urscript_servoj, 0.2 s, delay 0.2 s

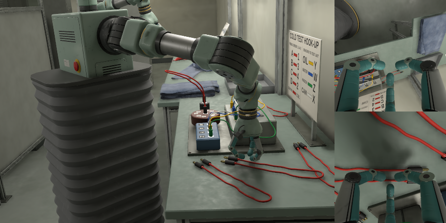R joints 63 76 -99 110 90 -71 -25, 343 -438 31, 0 0 -100, 11 99 0, 22, tips 0 -20 133, 16 9 133, -16 10 133. L joints 106 56 -83 116 134 -122 -9, 475 289 380, 26 5 -97, 33 94 13, 25, tips 0 21 133, 18 -11 133, -18 -10 132. Torso joints 467. Base. Camera -497 -1197 561, 54 79 -29, 81 -58 -8
servoj([1.1031, 1.3332, -1.7251, 1.9202, 1.5627, -1.2342, -0.4297]) # right
rq_move(215) # right
set_thumb([0.000, -0.020, 0.133]) # right
set_index([0.016, 0.009, 0.133]) # right
set_middle([-0.016, 0.010, 0.133]) # right
servoj([1.8420, 0.9784, -1.4571, 2.0236, 2.3372, -2.1275, -0.1497]) # left
rq_move(210) # left
set_thumb([0.000, 0.021, 0.133]) # left
set_index([0.018, -0.011, 0.133]) # left
set_middle([-0.018, -0.010, 0.132]) # left
set_torso([0.467])
set_base([0.000, 0.000, 0.0000])

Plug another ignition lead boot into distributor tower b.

servoj([1.0384, 1.3312, -1.7300, 1.8209, 1.5301, -1.1185, -0.5101]) # right
set_middle([-0.016, 0.009, 0.133]) # right
servoj([1.8414, 0.9780, -1.4570, 2.0222, 2.3367, -2.1276, -0.1507]) # left
rq_move(209) # left
set_thumb([0.000, 0.021, 0.132]) # left
set_index([0.018, -0.011, 0.132]) # left
set_middle([-0.018, -0.011, 0.132]) # left
set_base([0.000, 0.000, -0.0001])
